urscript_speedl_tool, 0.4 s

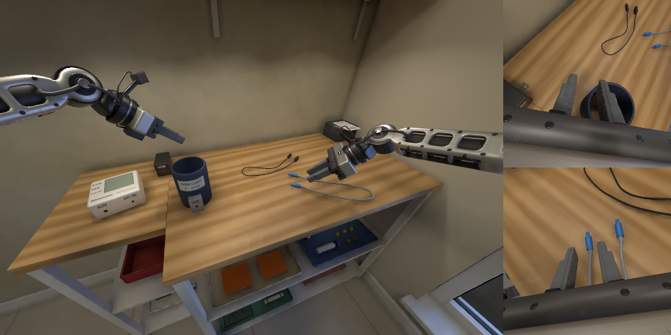R 194 336 430, -69 70 18, 25 0 97, 29. L -213 205 439, 50 70 51, 71 0 -71, 29. Base. Head -12 35. Camera 399, 0 58 81, 100 0 0

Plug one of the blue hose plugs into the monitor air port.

speedl(in_tool([0.000, -0.001, 0.018, 0.00, 0.00, 0.00]), a=5) # right
rq_move(188) # right
speedl(in_tool([0.000, -0.001, -0.001, 0.00, 0.00, 0.00]), a=5) # left
rq_move(188) # left
set_base([0.000, 0.000, 0.000])
set_head([0.00, 0.00])
